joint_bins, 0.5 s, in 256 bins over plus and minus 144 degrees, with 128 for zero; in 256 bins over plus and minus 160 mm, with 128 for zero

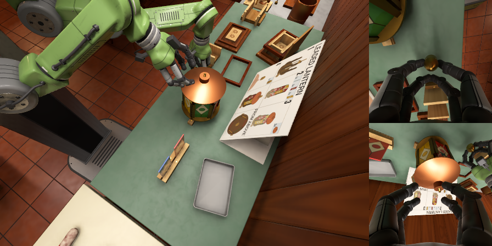R joints -52 19 54 44 136 101 87, 521 282 275, 49 29 -82, -39 92 9, 47, tips 18 -32 147, 18 31 147, -18 31 147, -18 -31 147. L joints 37 5 62 24 143 112 93, 471 492 70, -1 -1 -100, -97 23 1, 20, tips 18 19 146, 18 -17 146, -18 -4 146, -18 6 146. Torso joints 764. Base. Camera 692 -45 703, -21 37 -91, 88 47 -1

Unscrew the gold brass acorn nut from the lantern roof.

127 135 121 124 129 120 127 94 128 128 128 128 128 128 128 128 128 128 128 128 128 131 120 128 132 121 131 11 128 128 128 128 128 128 128 128 128 128 128 128 128 128 128 128
